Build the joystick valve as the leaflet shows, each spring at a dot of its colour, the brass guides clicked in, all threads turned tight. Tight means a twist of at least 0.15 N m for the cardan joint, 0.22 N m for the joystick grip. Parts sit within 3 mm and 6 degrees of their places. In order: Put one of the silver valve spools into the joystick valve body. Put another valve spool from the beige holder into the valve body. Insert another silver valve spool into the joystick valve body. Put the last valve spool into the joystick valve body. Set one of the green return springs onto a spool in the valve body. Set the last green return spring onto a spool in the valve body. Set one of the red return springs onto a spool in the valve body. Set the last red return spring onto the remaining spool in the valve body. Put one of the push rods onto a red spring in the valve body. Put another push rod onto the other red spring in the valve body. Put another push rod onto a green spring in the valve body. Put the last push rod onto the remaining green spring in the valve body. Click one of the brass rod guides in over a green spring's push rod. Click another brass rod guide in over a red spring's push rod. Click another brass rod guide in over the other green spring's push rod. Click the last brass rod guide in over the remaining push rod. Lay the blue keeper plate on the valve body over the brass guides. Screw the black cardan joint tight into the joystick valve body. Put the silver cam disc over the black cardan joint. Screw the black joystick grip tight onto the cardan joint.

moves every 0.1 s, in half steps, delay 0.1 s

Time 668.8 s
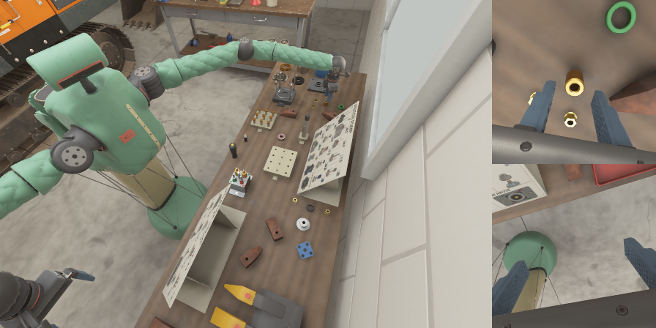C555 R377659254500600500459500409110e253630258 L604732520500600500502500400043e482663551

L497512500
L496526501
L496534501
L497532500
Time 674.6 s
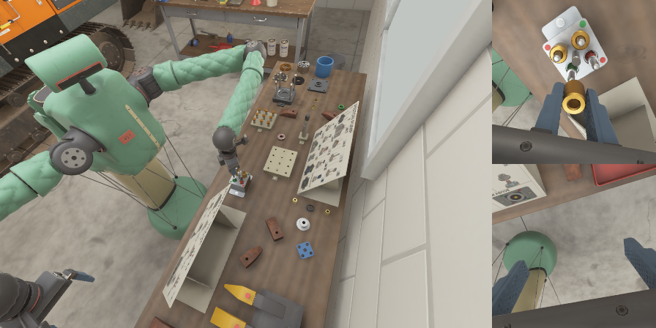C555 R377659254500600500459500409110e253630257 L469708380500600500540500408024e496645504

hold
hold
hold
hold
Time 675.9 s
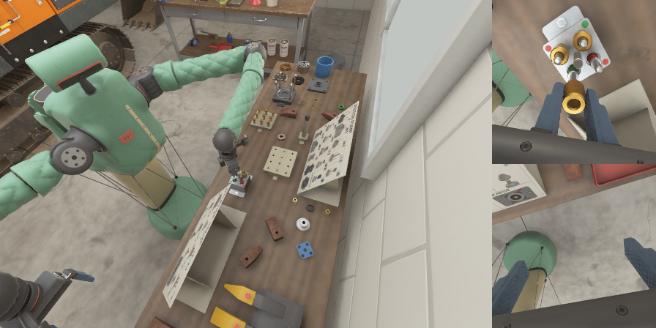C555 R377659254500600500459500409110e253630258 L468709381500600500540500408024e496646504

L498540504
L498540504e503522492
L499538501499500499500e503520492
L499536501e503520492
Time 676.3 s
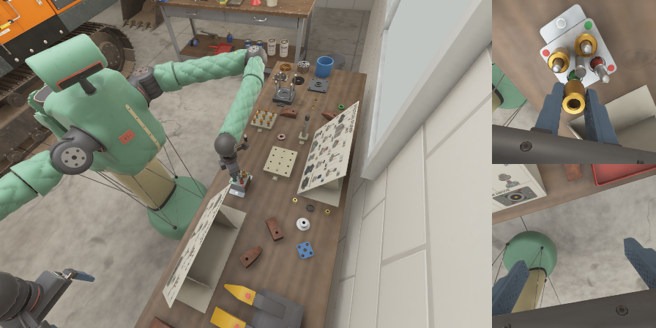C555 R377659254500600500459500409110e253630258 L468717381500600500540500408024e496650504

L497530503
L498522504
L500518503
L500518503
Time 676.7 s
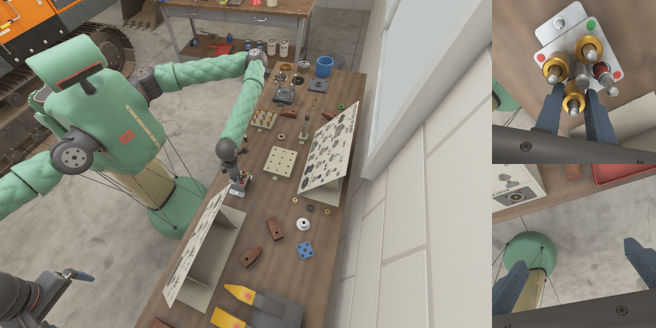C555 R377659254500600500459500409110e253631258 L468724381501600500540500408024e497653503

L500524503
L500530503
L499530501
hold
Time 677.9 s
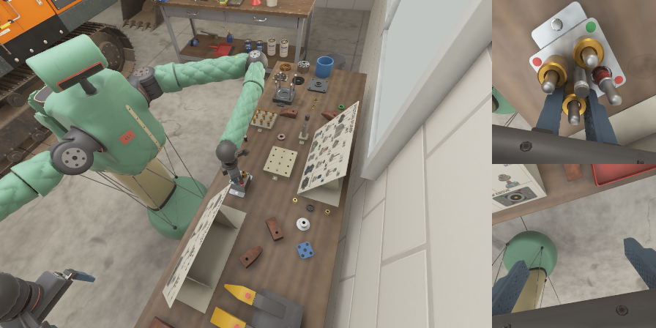C555 R377659254500600501459500409110e253631258 L469727381502600500540499409023e497654503

L497496503500500500500
hold
hold
L498496504
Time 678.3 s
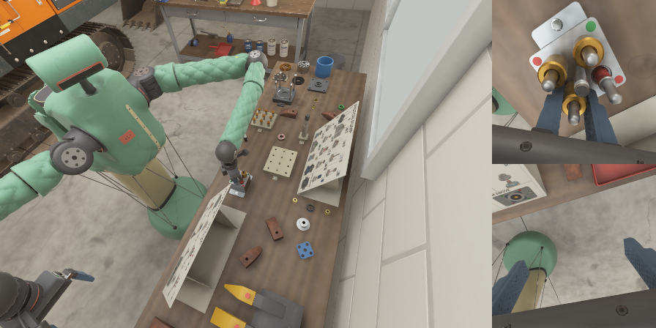C555 R377659254500600500459500409110e253630258 L469727381503600501540500409023e497654502

L500498503500500500500
hold
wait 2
L500498503500500500513
hold
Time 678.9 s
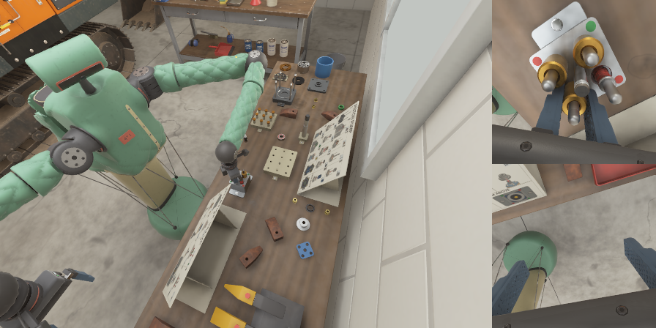C555 R377659254500600500459500409110e253630258 L469727381502600501540500408023e497654502

hold
hold
hold
L497488503499500501500
L496474504498500504500
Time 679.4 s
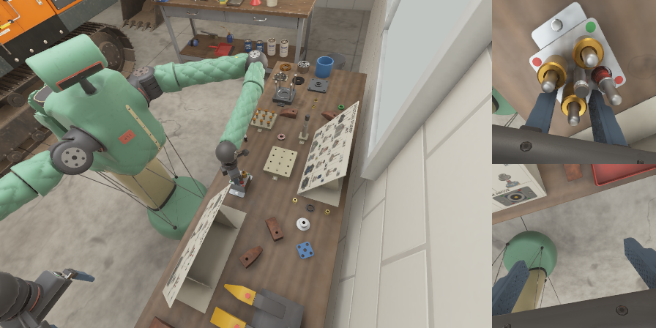C555 R377659254500600500459500409110e253631258 L469727381502600501540500408036e497654502

L498460504
L500454503499500501500
L504442507500502500500
L511432517500506500500
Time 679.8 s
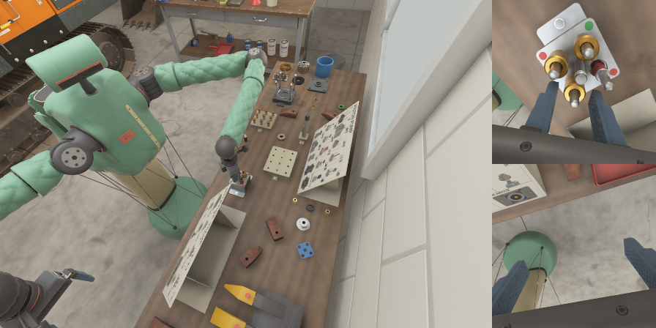C555 R377659254500600500459500409110e253631258 L468719381500600500540500408036e497652504

L531440537500512500500e493474539
L555464563500520500507e487488566
L574488581500526500500e484506583
L581502588500528500500e481514588
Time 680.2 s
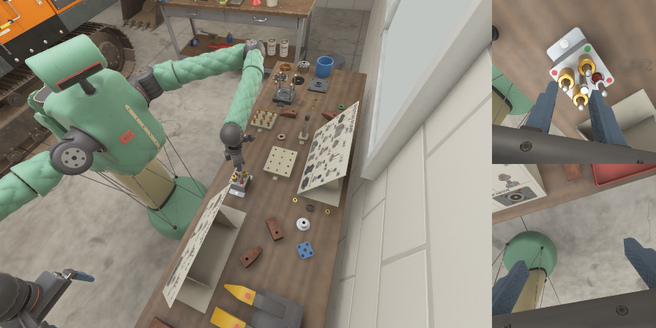C555 R377659254500600501459500409110e253631257 L477709390501600500530500405043e495647513

L581508588500528500500e478514583
L580510587500528500500e477518578
L578508585500528500500e476518571
L580506587500530500500e473512571
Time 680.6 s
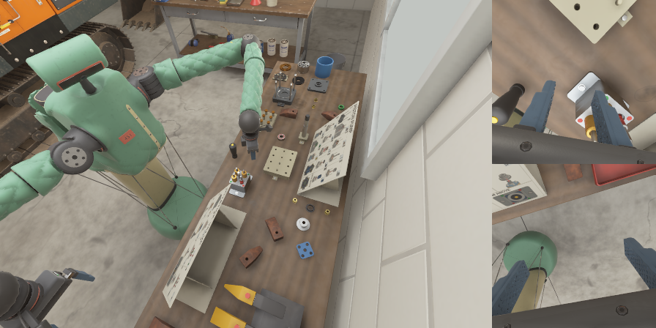C555 R377659254500600500459500409110e253631257 L493711407500600500511500401043e490650532

L578508588500530500500e473512563
L580508587500528500500e473514560
L580508587501528499500e475512553
L580510587501528499500e477514546
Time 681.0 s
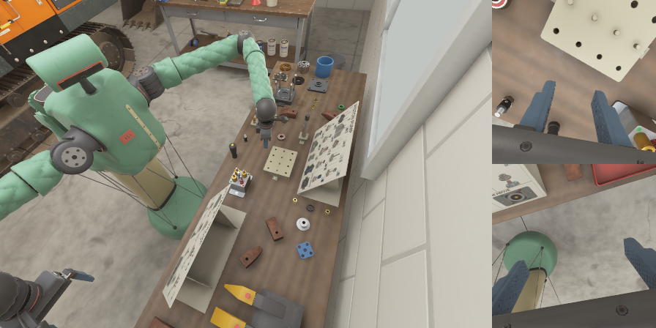C555 R377659254500600500459500409110e253631257 L510713425499600499490499400043e483652547

L580508587500530500500e477514543
L581508588500530500500e477510540
L577508587499528499500e480508532
L578508586500528497500e483506526
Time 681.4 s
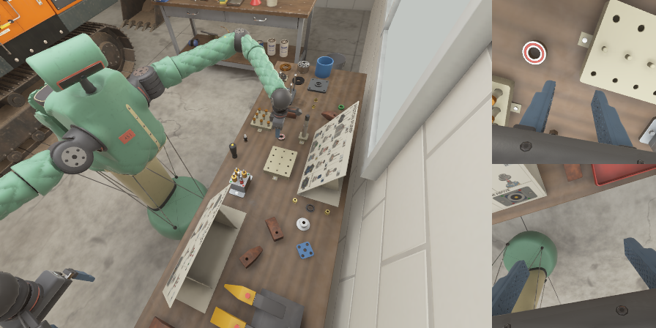C555 R377659254500600500459500409110e253631257 L526716442499600499470499405043e477654558

L581508588501528499500
L578508586500528500500
L580508587500528500500
L580508587500530500500
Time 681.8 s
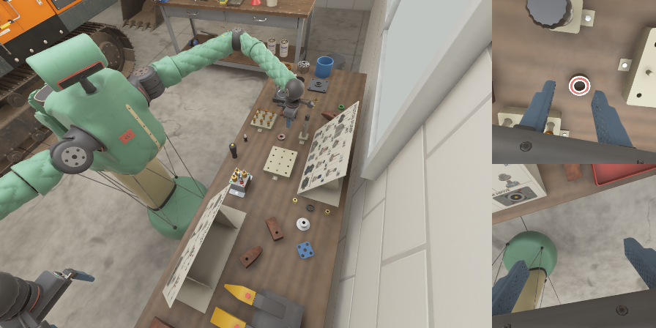C555 R377659254500600500459500409110e253631257 L543718460499600499451499413043e473656565

L583508584501530499500e499500501
L587510577500530497500
L596508564500530497500
L603508547500528500500
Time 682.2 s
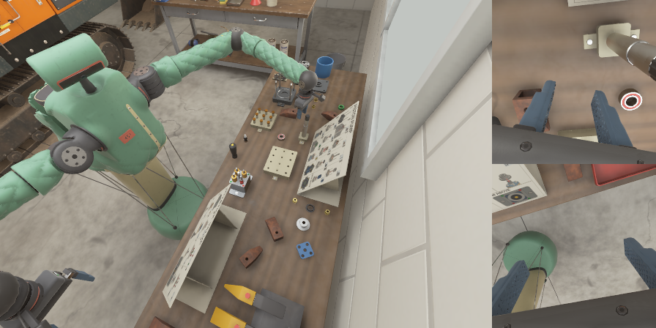C555 R377659254500600500459500409110e253631257 L558720474499600500436499423043e471656567

L612508530500528500500
L615508513501528499500e553502413
L616506494500526497500
L614502477500522497500
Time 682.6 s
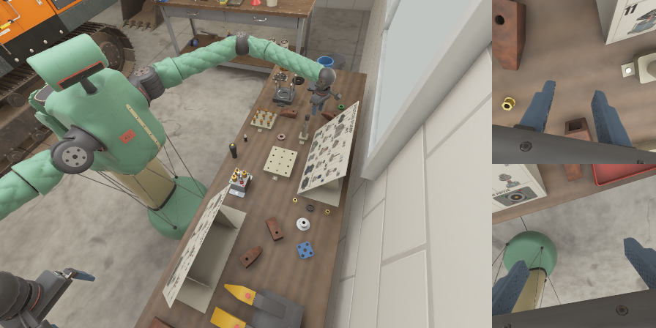C555 R377659254500600500459500409110e253631257 L584722482499600500420499439043e478658556

L611502464500520497500
L608504458501520499500e564514339
L595506462501518499500e555514335
L579506465500514497500e545514342
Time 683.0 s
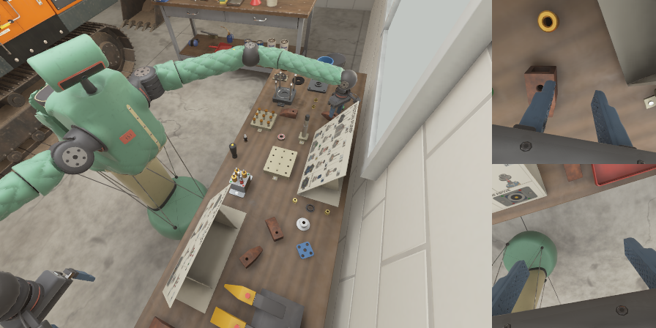C555 R377659254500600500459500409110e253631257 L604724476498600499413498450043e490660532

L563508474500510497500
L553514475500510497500
L536534483501508499500
L519544491
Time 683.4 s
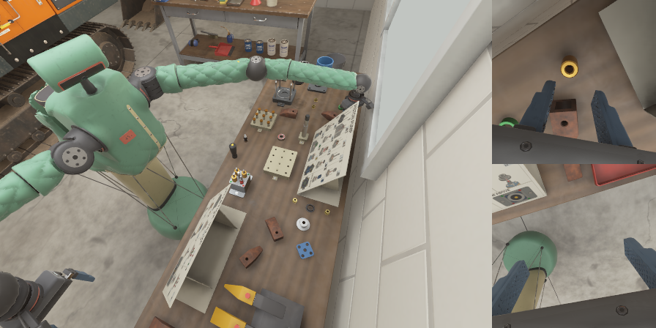C555 R377659254500600500459500409110e253631258 L619726470499600499409498458043e497662504

L504528496
L494510497
L489496502500500497500
hold
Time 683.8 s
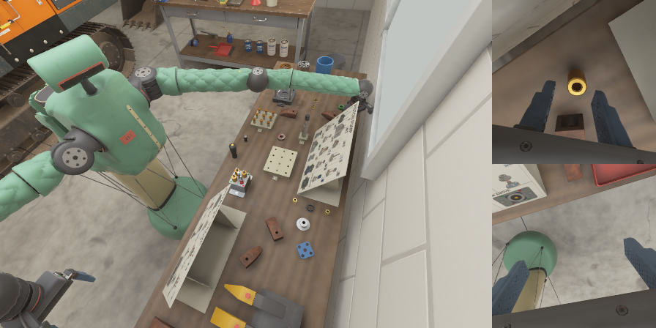C555 R377659254500600501459500409110e253631258 L623732469499600500409499460043e498667489

hold
hold
L490504498
L487512498
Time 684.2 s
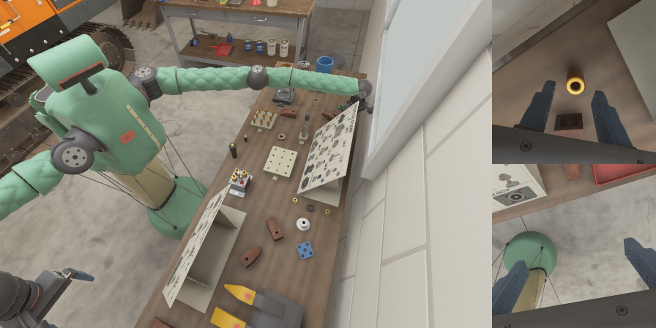C555 R377659254500600500459500409110e253631258 L622732469500600500408499460043e498667492

L487518501
L488522505
L491528502
L491528502
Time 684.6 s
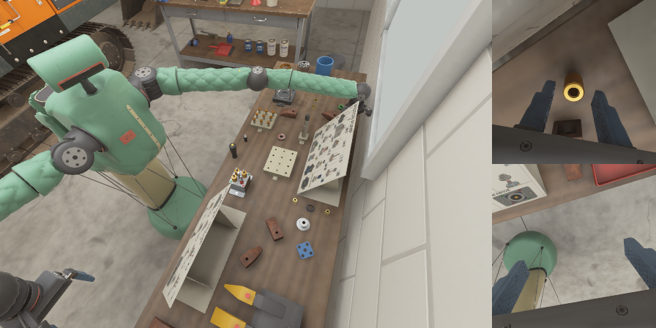C555 R377659254500600500459500409110e253631258 L622736469499600500408499460043e498669493

L489522500
L487514504
L488506505
hold
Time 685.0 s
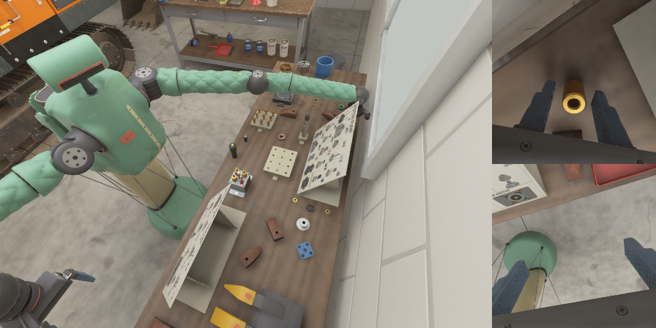C555 R377659254500600501459500409110e253631258 L622741468499600500408499460043e498672490

hold
L486498502500500500460
L486498502500500500460
L487496504500500500460
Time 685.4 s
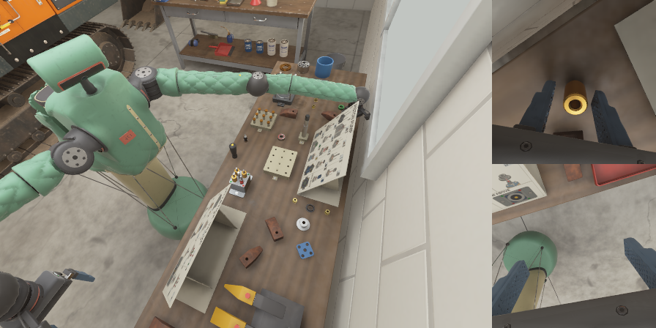C555 R377659254500600500459500409110e253631258 L623742468499600500408499460043e498672487

L487496504501500499465
hold
hold
L487492504
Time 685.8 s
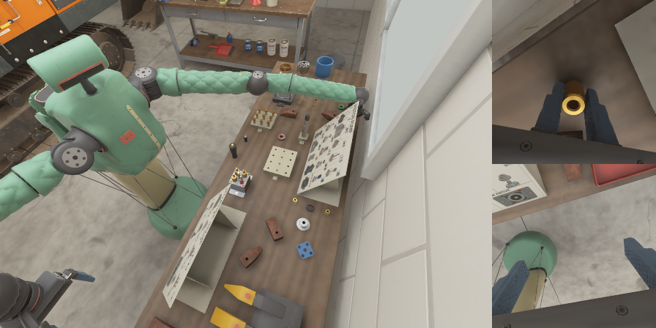C555 R377659254500600501459500409110e253631258 L622742469500600501408500460024e498672489

L489478502
L489460502
L483436505
L477420510e497460547
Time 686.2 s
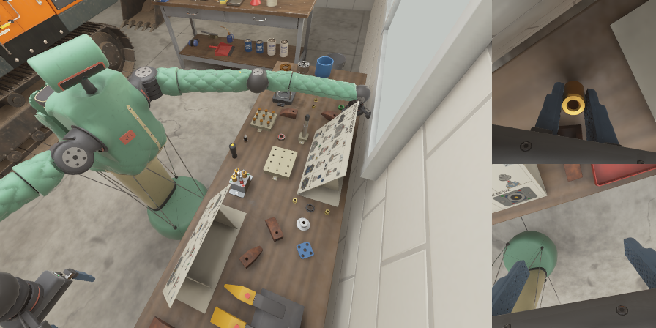C555 R377659254500600501459500409110e253631258 L622737468500600501408500460024e498670491

L460426518497500500500e495456578
L445438520e489466592
L432452527
L414468530
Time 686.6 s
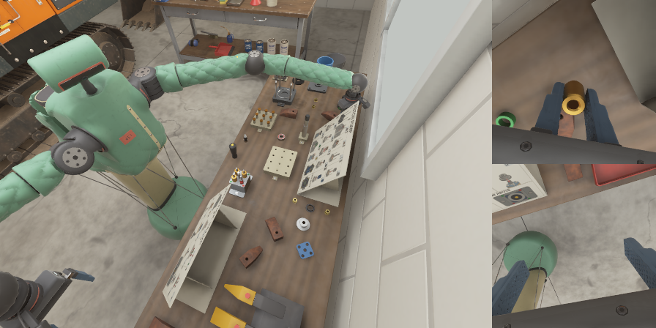C555 R377659254500600500459500409110e253632258 L614723471500600500408501460024e495660514

L398482537
L388488538e452492620
L387488533e454492604
L383488523e452494593
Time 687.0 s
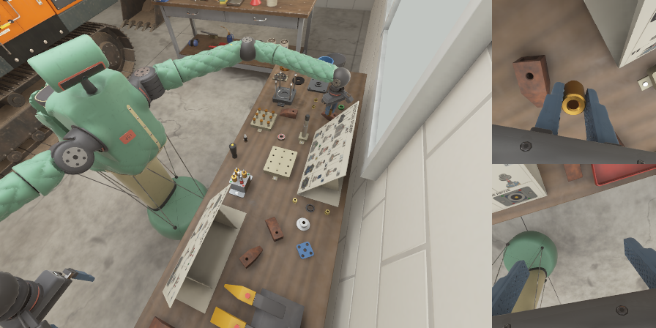C555 R377659254500600500459500409110e253632258 L593720478501600500408501460024e486657541

L384490506
L385492487
L391486467
L395486450
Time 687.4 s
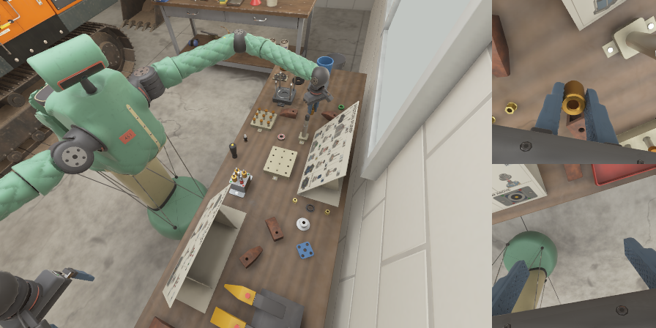C555 R377659254500600500459500409110e253632257 L570718478501600500408501460024e476656561

L401486436e495496507
L411486424e509488486
L419486417
L423488413
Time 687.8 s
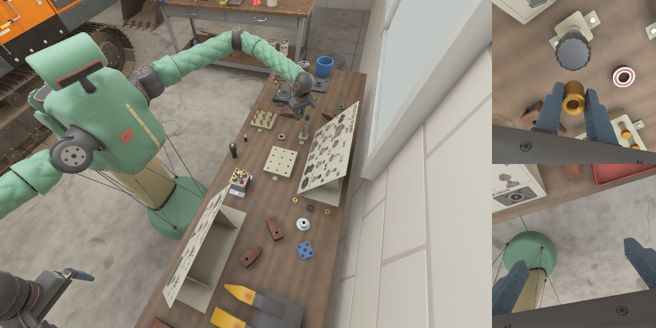C555 R377659254500600500459500409110e253631257 L551716465500600500408500460024e473655565

L425486412
L423488413e526492460
L423486413
L423484413
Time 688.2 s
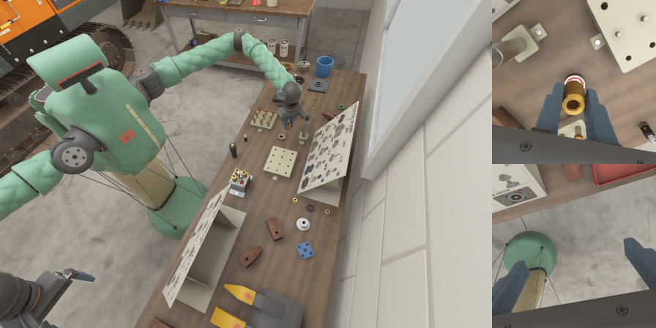C555 R377659254500600500459500409110e254632257 L535714447500600500408500460024e476654560

L423486413
L424486415e532492441
L426488416e532488438
L423486416e533488432
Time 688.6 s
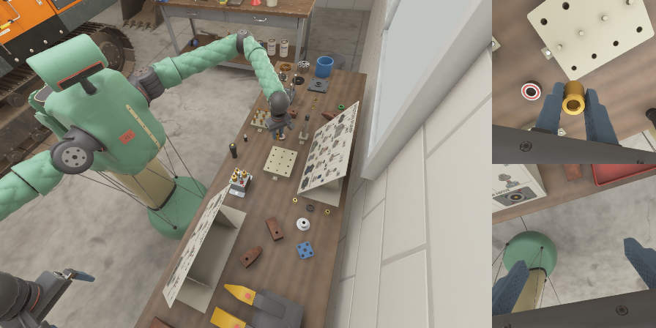C555 R377659254500600500459500409110e253632257 L520711428500600500408500460024e481653551

L423486416e533492426
L422486414e533494421
L424486415e532492419
L424486415e531492415
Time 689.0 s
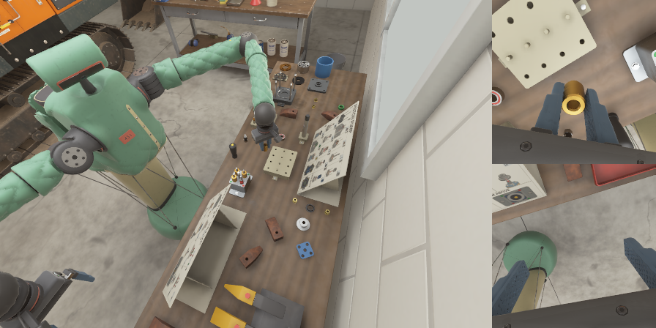C555 R377659254500600500459500409110e253631257 L504709410500600500408500460024e487650538

L423486416e528490409
L424486417
L424486417
L426486416
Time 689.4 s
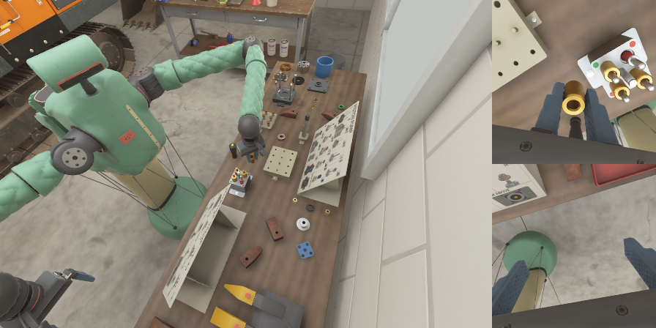C555 R377659254500600500459500409110e254632257 L489707392500600500408500460024e493647521

L432492426e517494406
L447508445e512498424
L470518470e508508455
L486516491
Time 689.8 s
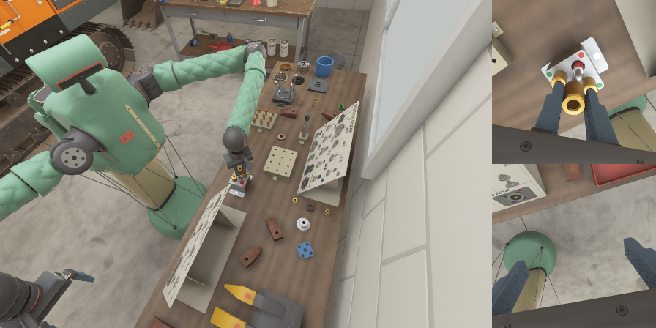C555 R377659254500600500459500409110e254631257 L477707378500600500408500460024e496645505

L497502500
hold
hold
hold
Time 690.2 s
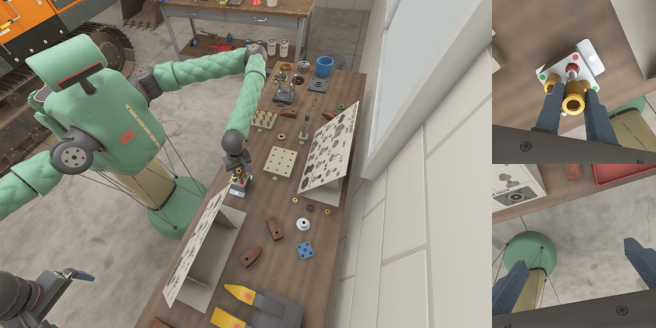C555 R377659254500600500459500409110e253631257 L476709378500600500408500460024e496647502

L501500501
L503506500
L503520500
L501532501
